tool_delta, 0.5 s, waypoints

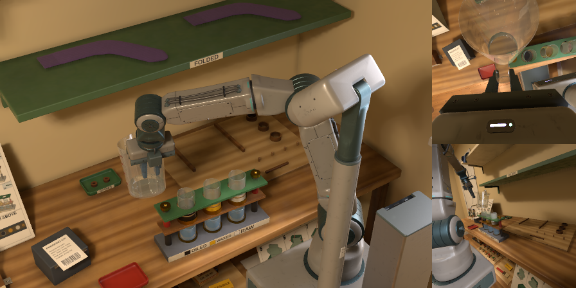R -179 1001 1220, -9 96 25, 93 0 36, 22. Base. Camera 1328, -1 60 80, 100 1 0

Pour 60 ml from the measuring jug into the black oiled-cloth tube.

R548454606503525494479 B500500500
